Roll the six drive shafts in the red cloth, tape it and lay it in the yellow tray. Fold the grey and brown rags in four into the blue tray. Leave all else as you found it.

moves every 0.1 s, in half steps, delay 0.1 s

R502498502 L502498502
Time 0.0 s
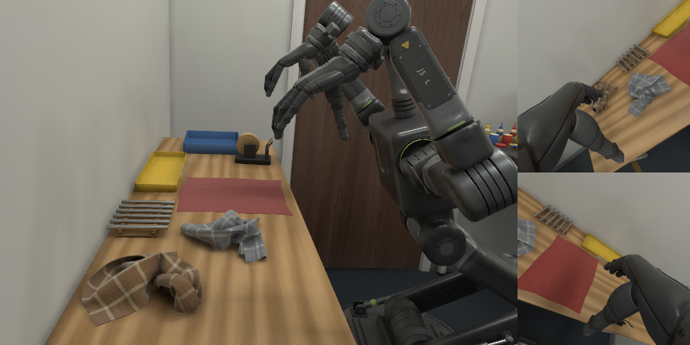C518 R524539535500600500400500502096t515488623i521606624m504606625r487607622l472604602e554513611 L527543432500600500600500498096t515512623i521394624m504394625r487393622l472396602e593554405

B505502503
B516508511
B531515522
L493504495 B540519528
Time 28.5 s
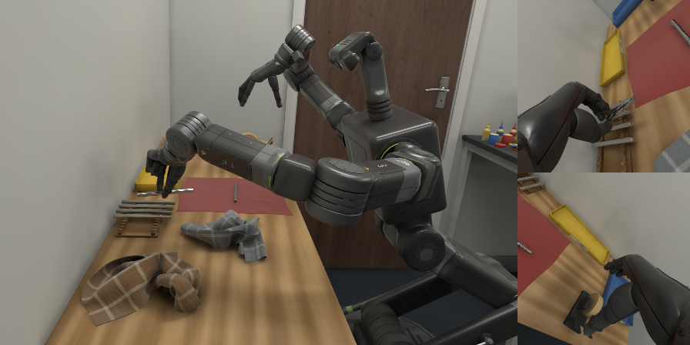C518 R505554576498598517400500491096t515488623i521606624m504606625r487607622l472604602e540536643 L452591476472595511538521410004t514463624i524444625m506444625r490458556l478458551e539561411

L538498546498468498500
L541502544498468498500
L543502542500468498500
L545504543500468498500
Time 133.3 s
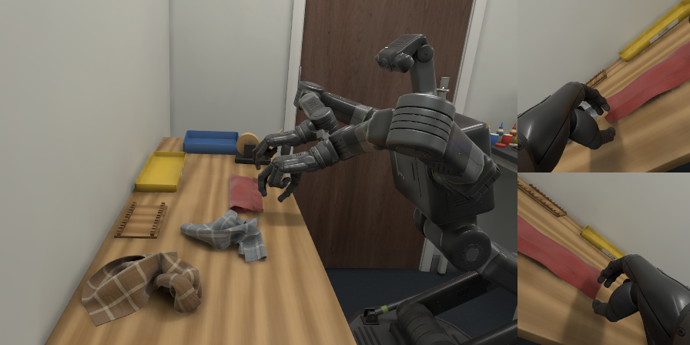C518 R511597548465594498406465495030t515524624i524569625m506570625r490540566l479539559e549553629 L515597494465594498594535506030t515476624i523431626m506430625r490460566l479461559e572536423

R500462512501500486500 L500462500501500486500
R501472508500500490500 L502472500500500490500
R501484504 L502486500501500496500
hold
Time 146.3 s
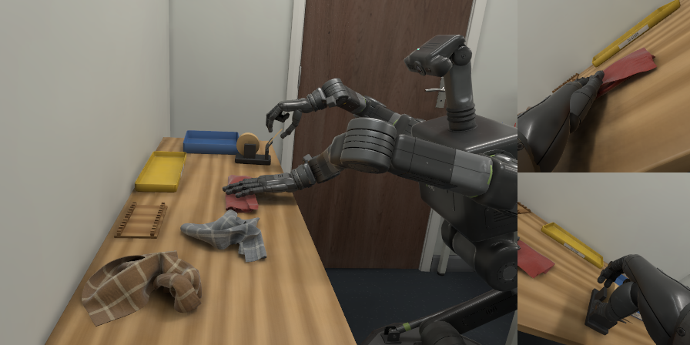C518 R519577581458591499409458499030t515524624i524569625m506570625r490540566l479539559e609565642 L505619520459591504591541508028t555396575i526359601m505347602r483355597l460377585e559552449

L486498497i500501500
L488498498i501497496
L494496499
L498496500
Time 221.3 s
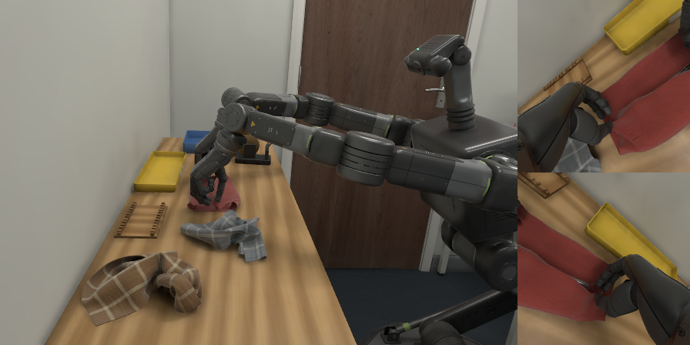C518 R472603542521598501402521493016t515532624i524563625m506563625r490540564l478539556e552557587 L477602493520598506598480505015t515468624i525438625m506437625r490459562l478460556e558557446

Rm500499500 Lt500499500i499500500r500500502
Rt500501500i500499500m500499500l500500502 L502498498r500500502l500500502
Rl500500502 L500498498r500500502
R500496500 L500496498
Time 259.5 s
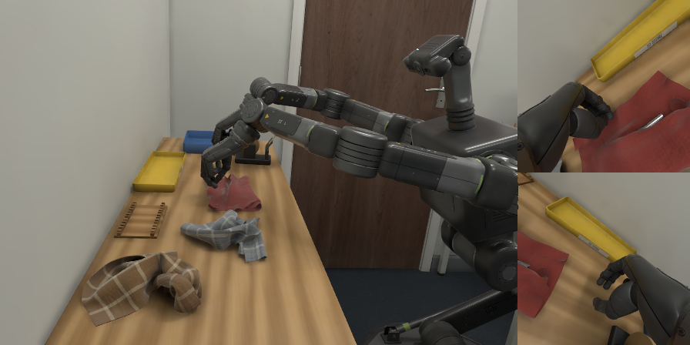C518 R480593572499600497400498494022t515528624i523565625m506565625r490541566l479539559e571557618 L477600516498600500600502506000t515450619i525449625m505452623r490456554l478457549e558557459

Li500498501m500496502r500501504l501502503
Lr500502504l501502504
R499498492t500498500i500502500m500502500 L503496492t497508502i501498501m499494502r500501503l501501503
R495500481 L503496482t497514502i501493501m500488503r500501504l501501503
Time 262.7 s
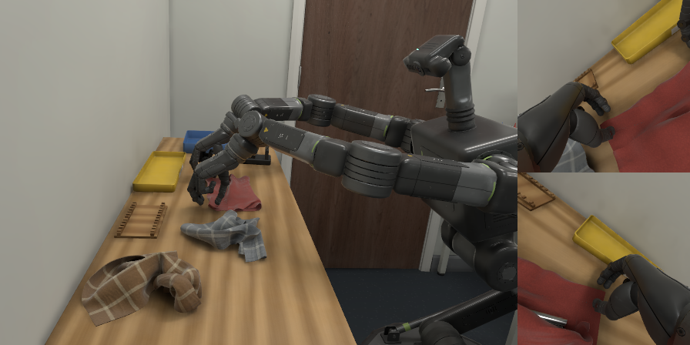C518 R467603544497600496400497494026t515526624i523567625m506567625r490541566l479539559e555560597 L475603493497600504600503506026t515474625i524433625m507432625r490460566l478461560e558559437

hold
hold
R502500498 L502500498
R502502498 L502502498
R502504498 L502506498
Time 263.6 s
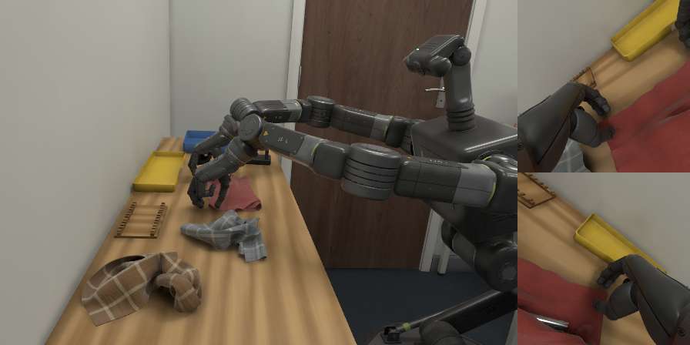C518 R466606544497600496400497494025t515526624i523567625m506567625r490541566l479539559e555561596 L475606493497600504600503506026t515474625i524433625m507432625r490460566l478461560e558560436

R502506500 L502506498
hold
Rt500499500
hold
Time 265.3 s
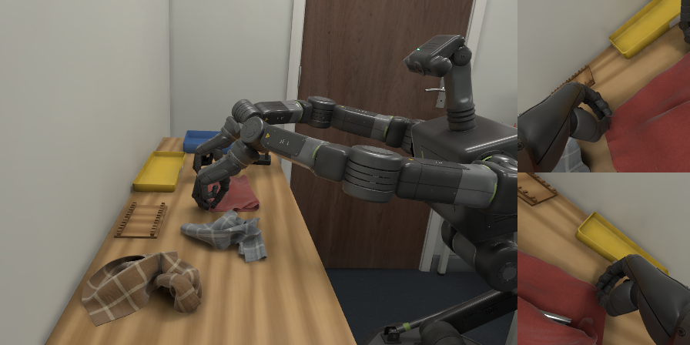C518 R468606544497600496400497494000t516541621i523555624m506553623r490540563l479539557e555561597 L476607493497600504600503506000t516457621i523443623m506442623r490460562l479461556e558561435

Rt500500501i500498500m500501501l501500498 Lt500498499i500502500m500502500r500500497l500500498
Rt500499501i500499500r500500497l500500498 L502500498t500500501i500501500m500501500l500500498
Rt500498501m500500501l500501498 Lt500501500r500499498l500499498
Rt500497501r500501498l500501499 Lt500502501i500500501m500500501
Rr500501500l500501501 Lr499498500l500499500
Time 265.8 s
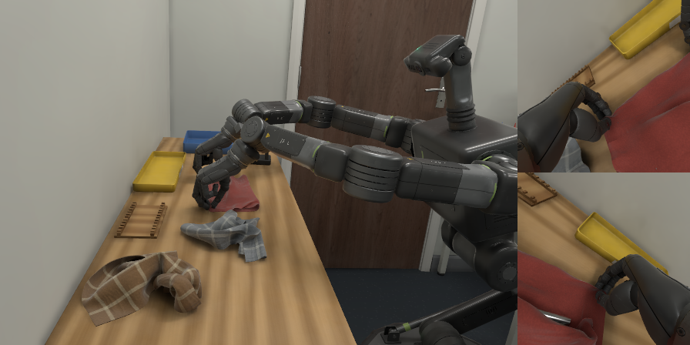C518 R467606544497600496400497494000t516540622i524555625m506555624r490540560l479540554e556561598 L476606493496600504600503506000t515458622i523443624m506442624r490460558l479460553e558561435

Rt500507498i499495498m500495498r500501501 Lt501492498i499504499m500504499r500499502l500500501
R504502499t502519492i498489496m500490495r500501500l500500501 Lt503480491i498510495m499510495r500499501
Rt503527486i497485493m499486492r500501498l500500499 Lt504472486i498515494m499514493r500499499l500499500
Ri496484493l500501498 L502500498i498515494l500499498
Rt503527486r500501497 Lr500499498
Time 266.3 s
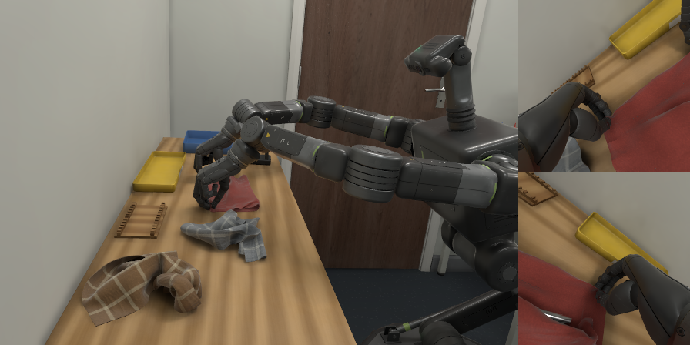C518 R468606544497600496400497494000t516541622i524554625m507553624r490542559l478541554e556561598 L476606493496600504600503506000t515457622i523444624m506444624r490458559l478460553e558561435

Rm497486492l500501498 Lt504473485i496515493m499514493r500499498
R502500498t503527486i499483492
hold
Ri498483493m501489494 Lt504473485i497516493l500499499
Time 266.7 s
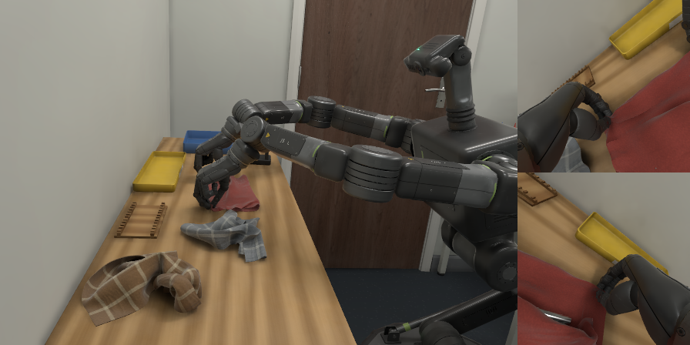C518 R468606544497600496400497494000t517542622i522554625m504550623r490543557l478542552e556561598 L476606494496600504600503506000t515456622i523445625m509445624r490457557l478459552e558561435

R502500498t500526487i493485494r500501499
hold
Rt500528486m499493496 Lt504472485m496514493
Ri491485493m499492495l500500499
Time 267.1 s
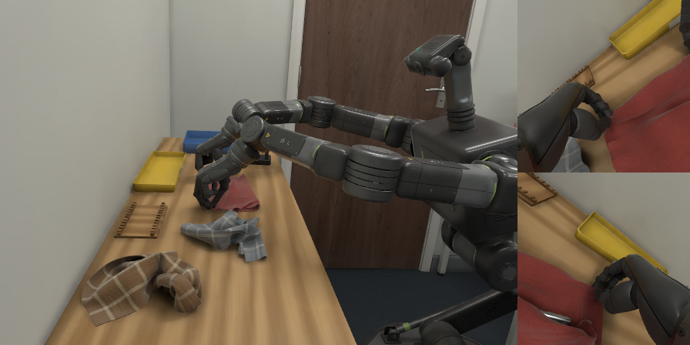C518 R468606544497600496400497494000t521543622i528552625m506545621r490543556l478542551e556561598 L476606494496600504600503506000t516456622i523445625m509445624r490457556l478458551e558561435

Ri491484493
Rt500528485i493482492m498491495 Li497517493
Ri500479491
L502500498
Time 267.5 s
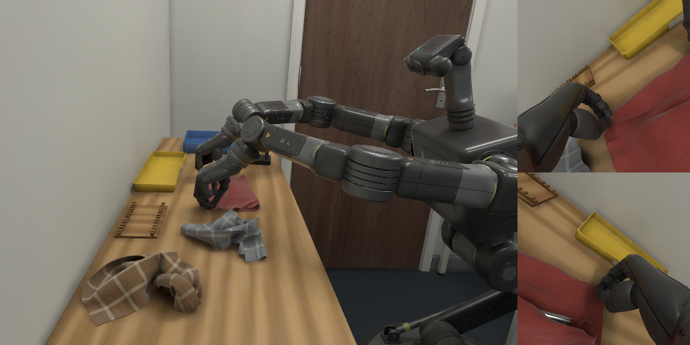C518 R468606544497600496400497494000t520544622i520555626m505545621r490544556l478542551e556561598 L476606494496600504600503506000t515456622i523445625m508445624r490457556l478458551e558561435

Lm497515492
Rt498528485m500497499
R502500498i493479491 L502498498t504471485
R502498498 L502496498
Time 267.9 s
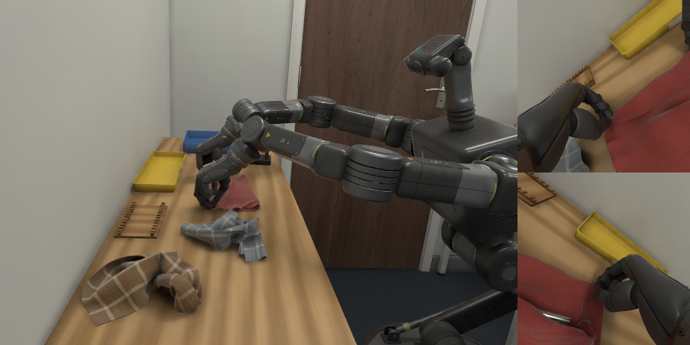C518 R468606544497600496400497494000t522545622i525555626m505537617r490544556l478542551e556561598 L476606494496600504600503506000t516456622i524446625m509446624r490457556l478458551e558561435

R502492498 L502490498
R504486499t503518489m500498499 L504486499
R506478499t503514492i494488494 L504480499
R506478499 L505480497t504471484
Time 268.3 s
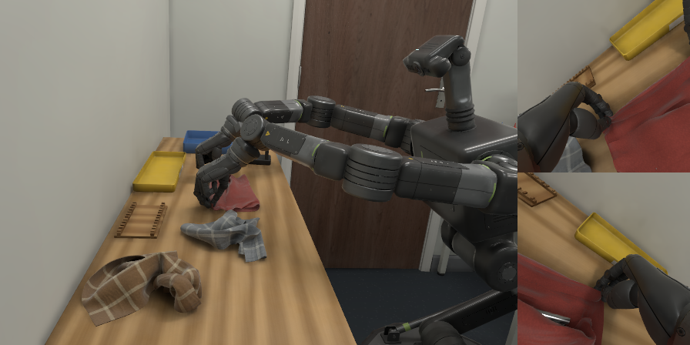C518 R468605544497600496400497494000t515557617i524546623m505539619r490544556l478542551e556561598 L476605494497600504600503506000t516456623i524446625m509445625r490457556l478458551e559560435

R506482499 L505482497
R508486499500500498500t503514491 L507486497500500498500e501486504
R512484500 L506484499e501488506
R512482500500500498500 L506482499500500498500
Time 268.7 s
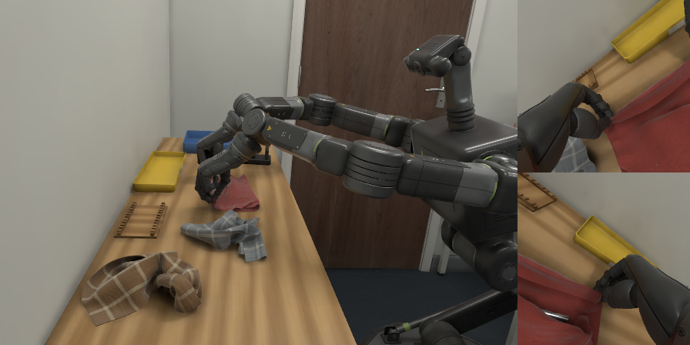C518 R469602544498600496400497494000t516557618i525545623m505539619r490544556l478542551e556559598 L477602494497600504600503506000t516456623i524446625m509445625r490457556l478458551e559558435

R512484500500500498500 L506486499
R511486498 L506486499500500498500
R511488498500500498500 L506488499
R508490499 L504488499500500498500
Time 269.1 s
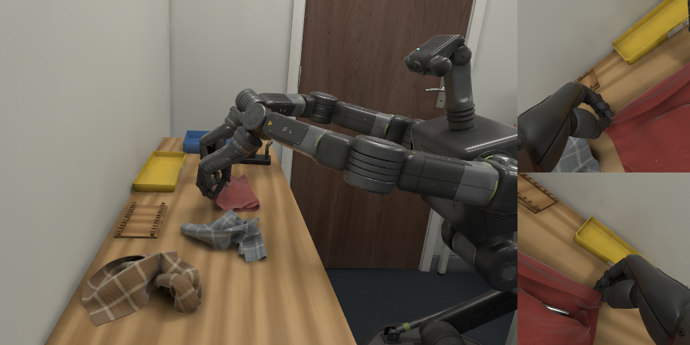C518 R471599545499600496400499494000t516557617i525545623m505539619r490544556l478542551e557558599 L478599494498600504600501506000t516456623i524446625m509445625r490457556l478458551e559556436

hold
L502496498
R502496498
R502496498
hold
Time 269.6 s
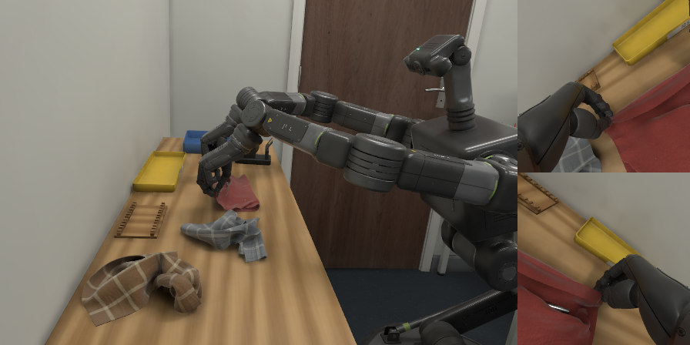C518 R472598545500600496400499494000t516557617i525545623m505539619r490544556l478542551e557557599 L478598494499600504600500506000t516456623i524446625m509445625r490457556l478458551e559556436

hold
R506496499 L506496499
R510492500 L509492498
R516488501 L514488499
R522484500 L518484499
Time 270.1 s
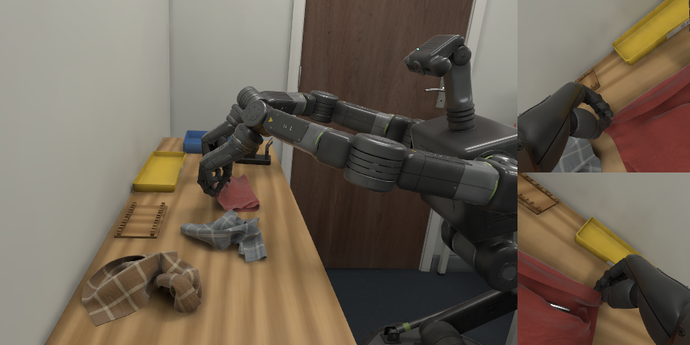C518 R472597545500600496400499494000t516557617i525545623m505539619r490544556l478542551e557557600 L479597494499600504600500506000t516456623i524446625m509445625r490457556l478458551e559555435

R527482499 L521482498
R527480499 L523482498
R528482501 L525484498
R530486501 L524486500
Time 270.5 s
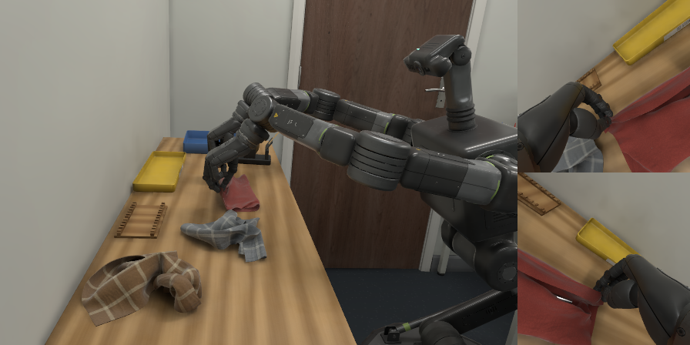C518 R477594545499600496400499494000t516557617i525545623m505539619r490544556l478542551e559555603 L483594494499600504600501506000t516456623i524446625m509445625r490457556l478458551e560554433

R531490500 L526490501
R531494500 L531494500
R533498500e510490512 L533498500
R533500500e510492512 L531500500
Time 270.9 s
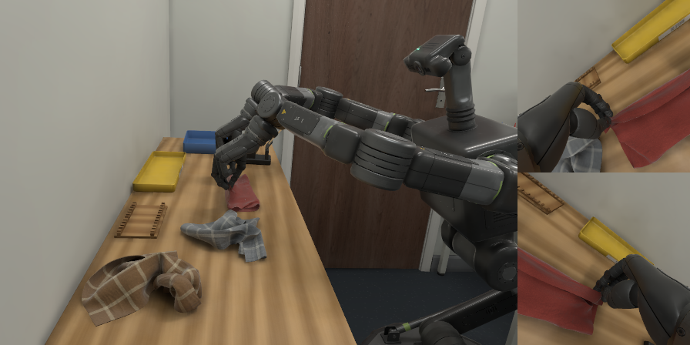C518 R483593545499600496400499494000t516557617i525545623m505539619r490544556l478542551e562554606 L488593494499600504600501506000t516456623i524446625m509445625r490457556l478458551e561552430

R531500500e508500512 L531502500
R528502501 L529504499e504494491
R526506501 L527506499
R524506500 L525504498
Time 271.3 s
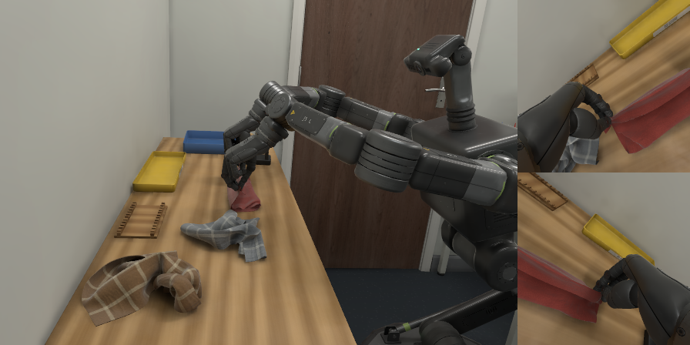C518 R489593546499600496400499494000t516557617i525545623m505539619r490544556l478542551e565554610 L494593495499600504600501506000t516456623i524446625m509445625r490457556l478458551e562552427

R522506500 L523506498
R522506500 L522508500
R522508500 L520508500
R522508500 L520508500
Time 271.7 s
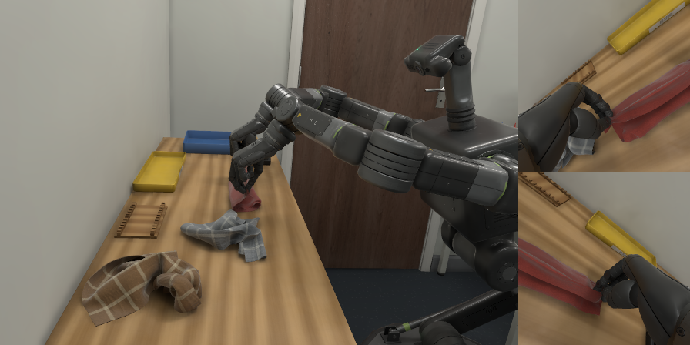C518 R493595546499600496400499494000t516557617i525545623m505539619r490544556l478542551e566554613 L498595495499600504600501506000t516456623i524446625m509445625r490457556l478458551e563552425

R520506500 L520506500
R518504499 L520506500
R514502499 L516504499
R511502498 L511502498
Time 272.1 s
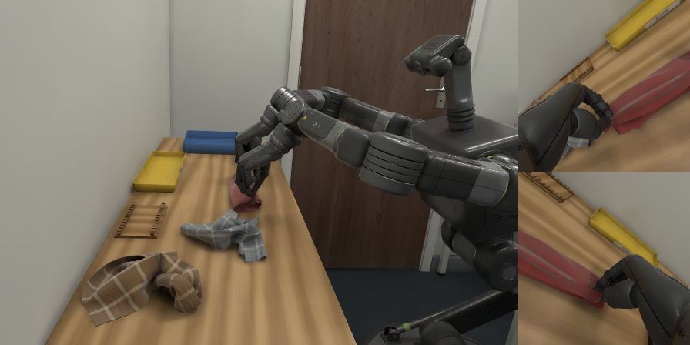C518 R497597546499600496400499494000t516557617i525545623m505539619r490544556l478542551e568555615 L502597495499600504600501506000t516456623i524446625m509445625r490457556l478458551e564552423

R506500499
L502498498
hold
hold
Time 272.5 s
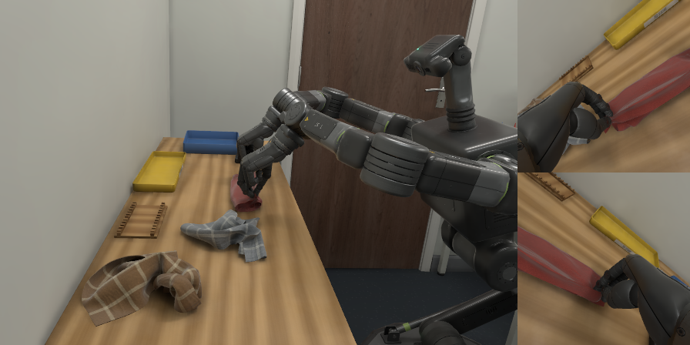C518 R498598546500600496400499494000t516557617i525545623m505539619r490544556l478542551e568555615 L503597495499600504600500506000t516456623i524446625m509445625r490457556l478458551e564552423

hold
hold
hold
hold
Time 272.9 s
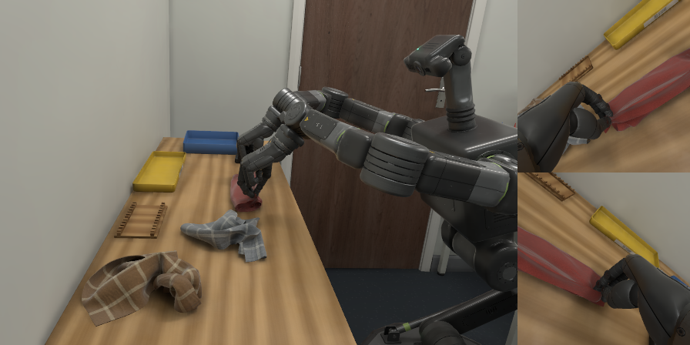C518 R498598546500600496400499494000t516557617i525545623m505539619r490544556l478542551e568555615 L503597495499600504600500506000t516456623i524446625m509445625r490457556l478458551e564552423

R504498499 L504500499
R506500499 L506502499
R508504499 L507504497
R508506499 L509506498
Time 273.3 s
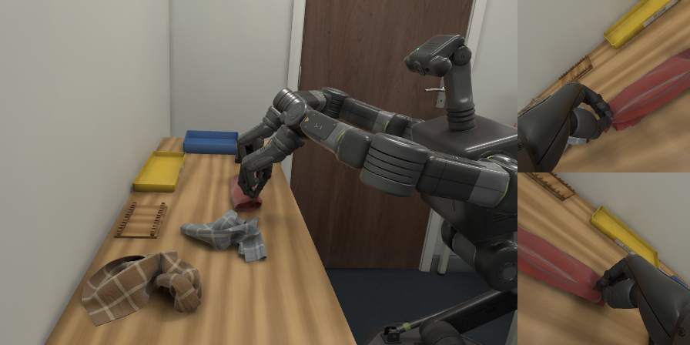C518 R499598546500600496400499494000t516557617i525545623m505539619r490544556l478542551e568556615 L504598495499600504600500506000t516456623i524446625m509445625r490457556l478458551e564553423

R510508500 L510510500
R510508500 L510510500
R510510500 L508510499
R508510499 L507510497
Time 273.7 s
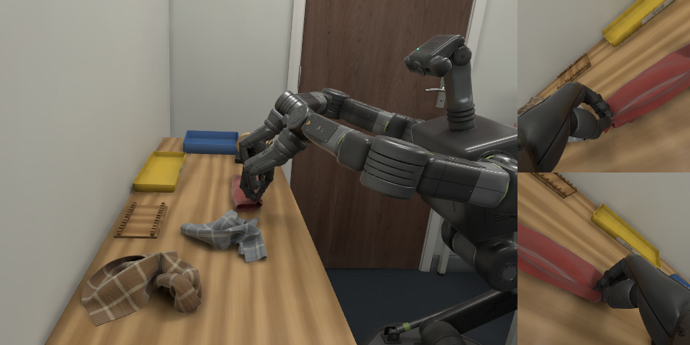C518 R500600546499600496400499494000t516557617i525545623m505539619r490544556l478542551e569556616 L505600496499600504600500506000t516456623i524446625m509445625r490457556l478458551e564554422

R506510499 L504510499
R502510498 L502508498
R498510500 L500508498
R496508499 L498508498
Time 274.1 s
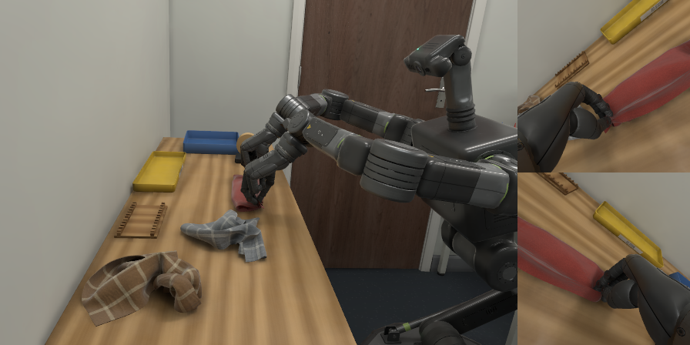C518 R501602547499600496400499494000t516557617i525545623m505539619r490544556l478542551e569558617 L506602496499600504600500506000t516456623i524446625m509445625r490457556l478458551e563555422

R496504497 L496506497
R498502498
L500500498
hold
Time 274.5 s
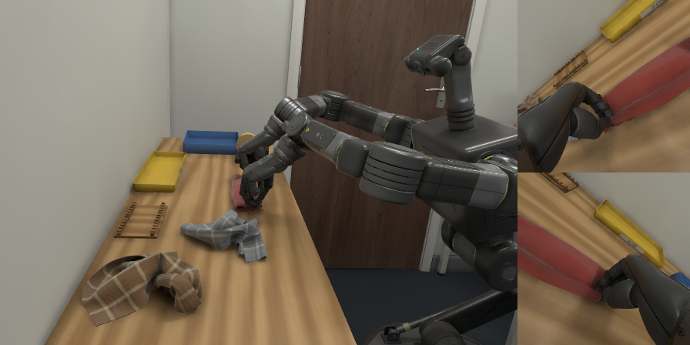C518 R500604546500600496400499494000t516557617i525545623m505539619r490544556l478542551e569558616 L505604495499600504600500506000t516456623i524446625m509445625r490457556l478458551e563556422

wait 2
Rt503510494i495493496m500498498r499499501l501500501 Lt503475487i496514494m496513493l501501501
Rt501493502i498504500m500510503r500498503l501499503 Lt501492496i498502498m497503497r500502504l500501501
Rt500475506i500517502m501525506r500499505l501498507 Lt500512501i499490500m498490500r500504506l501503505
Rt500467507i502519502m500529507r500498506l500498504 Lt500520502i500485500m500486501r500502505l501502508
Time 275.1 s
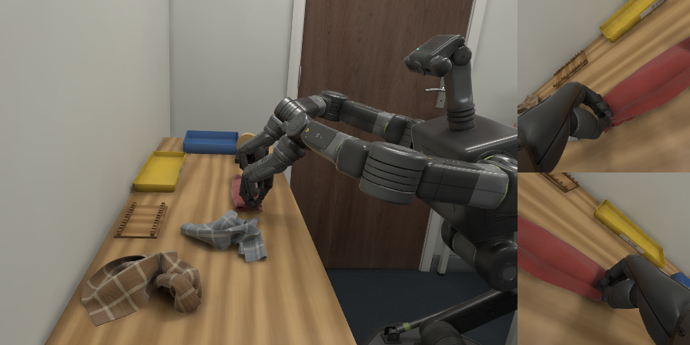C518 R500604546500600496400499494000t515558617i523547623m505540618r490542557l478541552e569558617 L505604495499600504600500506000t515456623i524446625m507445625r490458557l478459551e563556422

Rt501461509i502521503r500499504 Lt499523502i500485500m500485501r500500503
Rt501455510i502525504m501526510l500500502 Lt499513501i500492501m500492501r500500502
Rt502447511i502529505m500523510r500500502 Lt500504500m500498500r500500502
Rt503441510i502534505m500525512r500500502 Li500501500r500500502
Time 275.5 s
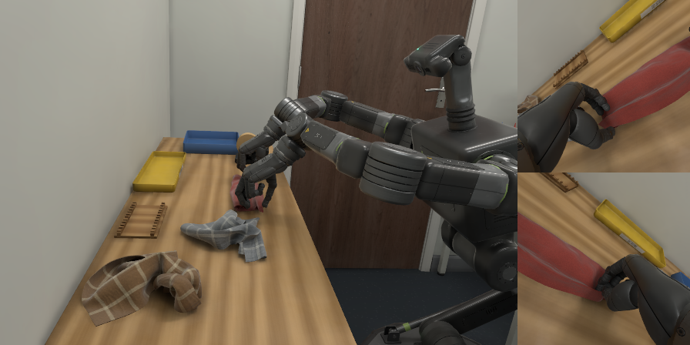C518 R500604547500600496400499494000t515559613i522548620m505544613r490541562l478539556e569558617 L505604495499600504600500506031t515476624i524430625m506430625r490460563l479461559e563556422

Rt504437510i502539505r500500502l501500502 Lr500500502
Rt504436510i502541505r500500502 Lr500500502
Rt510436511i501544505m500524512
Rt508436511i500545505r500499501
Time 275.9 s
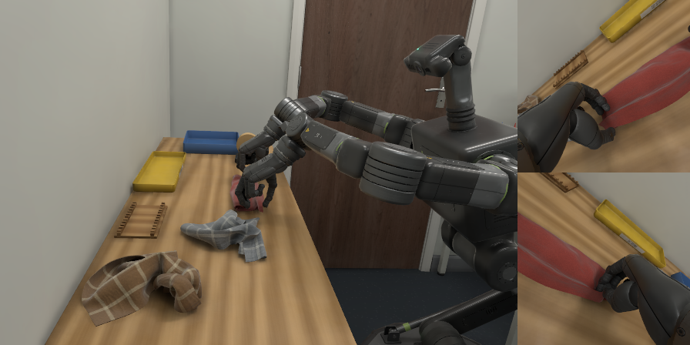C518 R500604547500600496400499494000t515559612i522548619m505545613r490541565l479540559e569558617 L505604495499600504600500506030t515476624i524431625m506430625r490460565l479461559e563556422

Rt510436511i500546505m500523511
Ri498546505m500522511
Rt509435511i498547505
Rt506435511i497548505m500520510
hold
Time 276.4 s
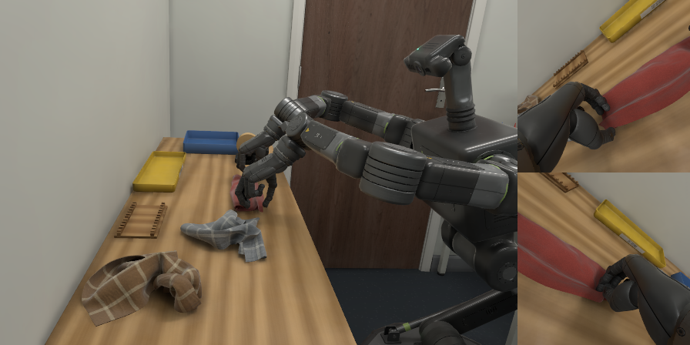C518 R500604547500600496400499494000t514559613i521549620m505545613r490540566l479540559e569558617 L505604495499600504600500506030t515476624i524431625m506430625r490460566l479461559e563556422

hold
Rt506435510
hold
Ri498549504
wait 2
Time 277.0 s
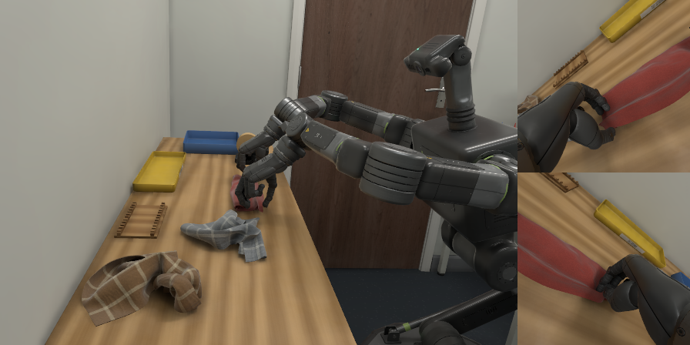C518 R500604547500600496400499494000t514559613i521548620m505545613r490540566l479540559e569558617 L505604495499600504600500506030t515476624i524431625m506430625r490460566l479461559e563556422

Rt505436510
Rt504436510i498550504
hold
Rt503436510
hold
Rt502436510i499550504
Rt501436510
Rt500436510i499550505
Rt499437510
Rt500436510
Rt499437509i500551504
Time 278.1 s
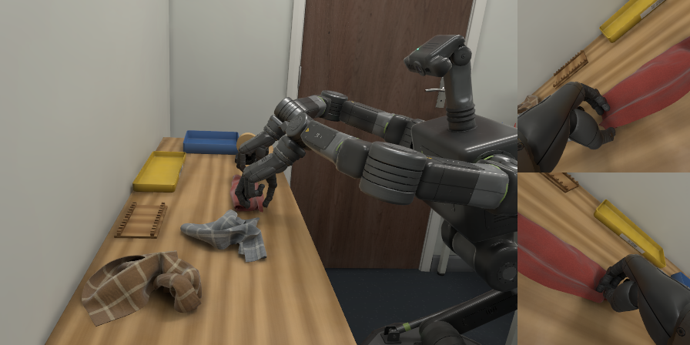C518 R500604547500600496400499494000t514558613i521548621m505545613r490540566l479540559e569558617 L505604495499600504600500506030t515476624i524431625m506430625r490460566l479461559e563556422

Rt500437509
hold
Rt499437509
hold
Rt499438510
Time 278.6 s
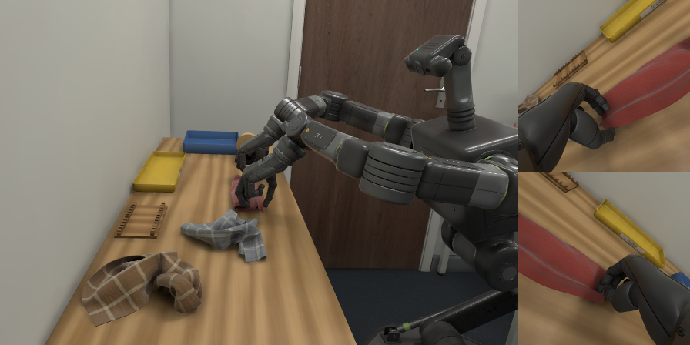C518 R500604546500600496400499494000t514558613i521547620m505545613r490540566l479540559e569558617 L505604495499600504600500506030t515476624i524431625m506430625r490460566l479461559e563556422

hold
hold
Rt500437509i501551504
hold
hold
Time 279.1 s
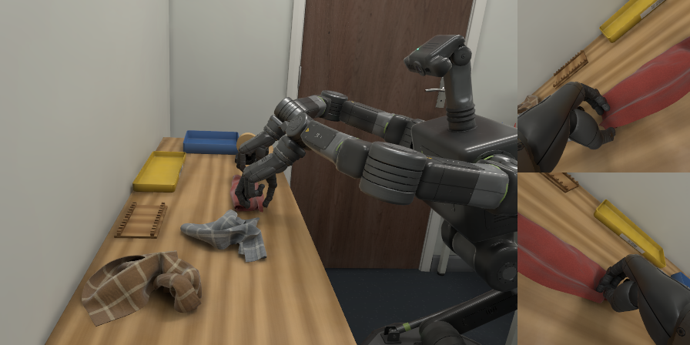C518 R500604547500600496400499494000t514558614i521548621m505545613r490540566l479540559e569558617 L505604495499600504600500506030t515476624i524431625m506430625r490460566l479461559e563556422

Rt498438509
Ri501551505
Rt499438510
hold
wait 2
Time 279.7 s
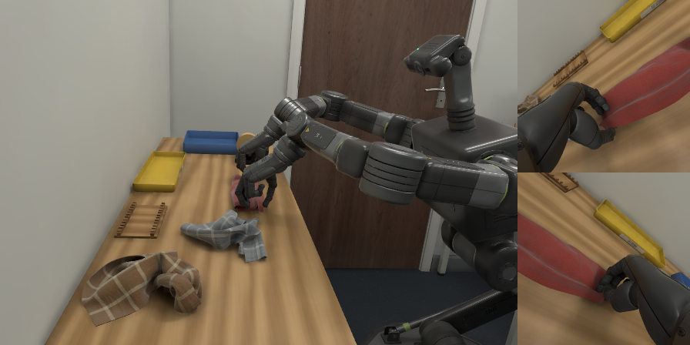C518 R500604547500600496400499494000t514558614i521548621m505546613r490540566l479540559e569558617 L505604495499600504600500506030t515476624i524431625m506430625r490460566l479461559e563556422

R504496499t500437509 L504496499
hold
R504496499 L504496499
R504496499t498438509 L504498499
hold
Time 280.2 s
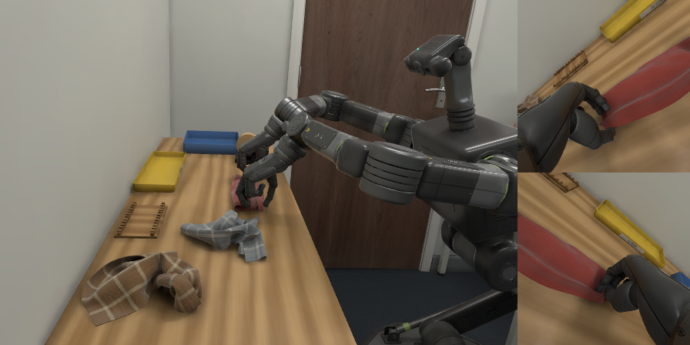C518 R500604547500600496400499494000t514558614i521547621m505546613r490540566l479540559e569558617 L505604495499600504600500506030t515476624i524431625m506430625r490460566l479461559e563556422

hold
hold
hold
hold
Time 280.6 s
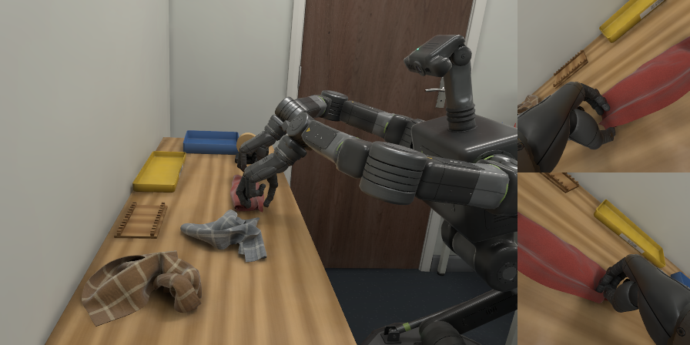C518 R501604547500600496400499494000t514558613i521547621m505546613r490540566l479540559e569558617 L505604495499600504600500506030t515476624i524431625m506430625r490460566l479461559e563556422

hold
hold
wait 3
R504492499 L504492499
R504488501 L504486499e502488500
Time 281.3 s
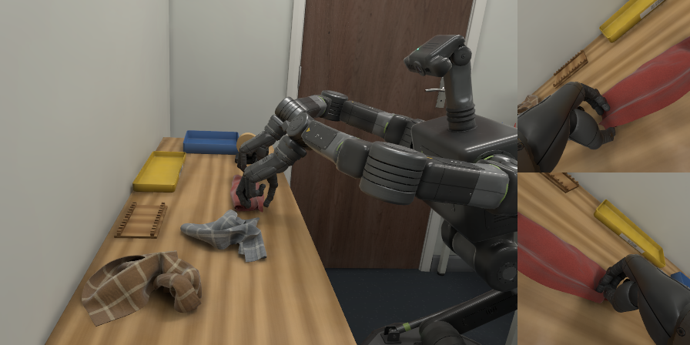C518 R501604547500600496400499494000t514558613i521547621m505546613r490540566l479540559e569558617 L505604495499600504600500506030t515476624i524431625m506430625r490460566l479461559e563556422

R506478501 L507478497
R508474503 L507474495500500502500
R510468512501500504500 L509470494499500504500
R512466523501500508500e519488516 L512468492499500508500
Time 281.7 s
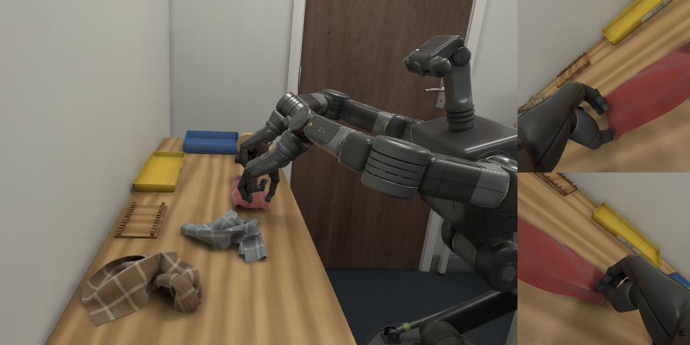C518 R501600547499600496400499494000t514558613i521547621m505546613r490540566l479540559e570557617 L506600495499600504600501506030t515476624i524431625m506430625r490460566l479461559e564553421

R514462533500500512500 L512466490500500512500
R515462541499502514500 L513466486499500514500
R514464545499502516500 L513468486499500516500
R513464541499500514500 L512468488499500516500
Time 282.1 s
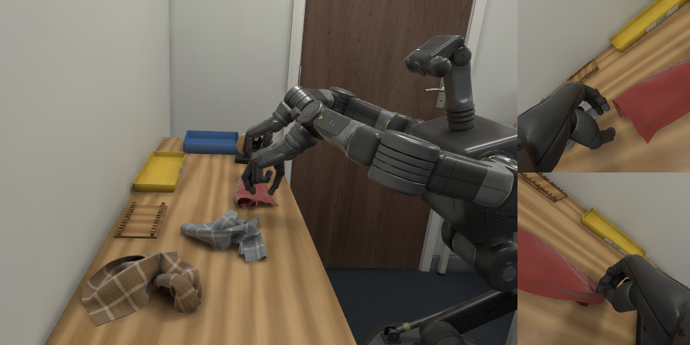C518 R503593555490599496401490495000t514558613i521547621m505546613r490540566l479540559e576556623 L508594493490599503599510506030t515476624i524431625m506430625r490460566l479461559e566550418

R510470532500500512500 L510474490500500512500
R509478520501500508500 L508482491501500508500
R506490509501500504500
R502494502 L503496496
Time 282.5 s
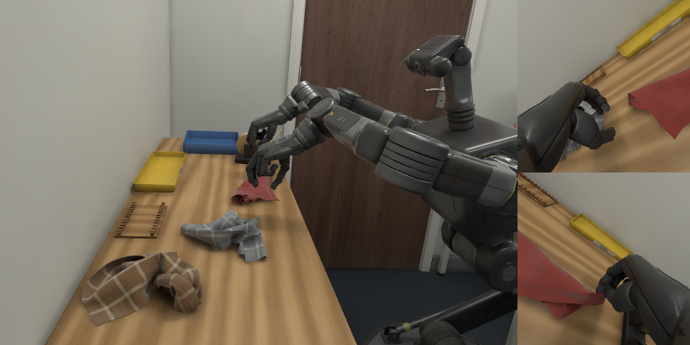C518 R505588561483598496402483495000t514558613i521547621m505546613r490540566l479540559e583557628 L509589491482598503598518506030t515476624i524431625m506430625r490460566l479461559e568548416

hold
hold
hold
hold
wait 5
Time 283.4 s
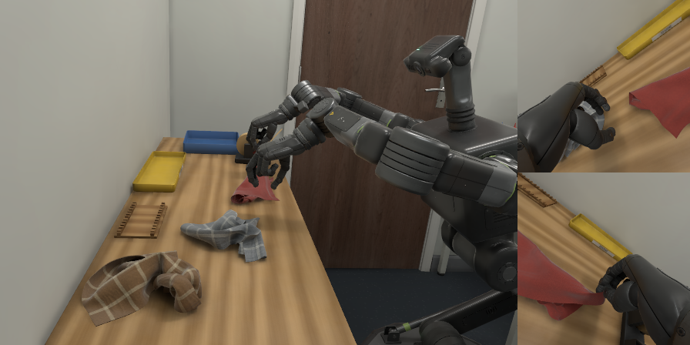C518 R505588561483598496402482495000t514558613i521547621m505546613r490540566l479540559e583557629 L509589491482598503598518506030t515476624i524431625m506430625r490460566l479461559e568548415

hold
hold
hold
hold
hold
hold
hold
hold
hold
hold
hold
hold
hold
hold
hold
hold
hold
hold
Rt499439509
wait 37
